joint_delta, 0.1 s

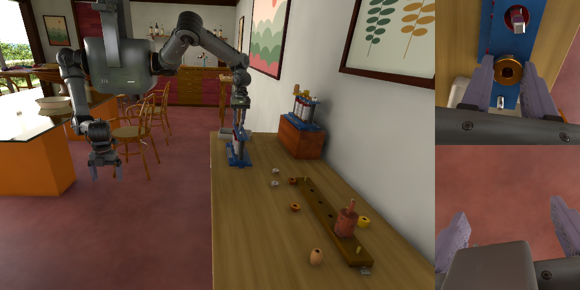R joints 21 -10 -40 84 21 -108 20, 461 42 783, 0 0 -100, 0 -100 0, 94. L joints 120 19 99 116 61 17 -47, 195 620 963, 0 0 -100, 1 -100 0, 32. Torso joints 375. Base. Camera 1284 464 1303, -92 4 -40, 3 100 4

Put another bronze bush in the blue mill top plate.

L495503507500497493500488 B500500500
